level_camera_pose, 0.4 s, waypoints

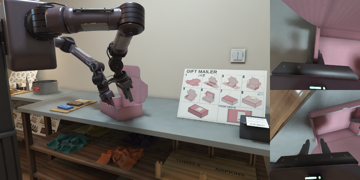R -38 252 1073, 28 91 31, -48 -14 86, 37. L -154 354 1287, 35 90 25, 57 0 -82, 9. Base. Camera 378, 0 19 98, 100 2 0
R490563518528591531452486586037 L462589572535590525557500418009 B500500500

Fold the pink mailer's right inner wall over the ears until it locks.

R499550513493583555501445584042 L462591572538588527558500419005
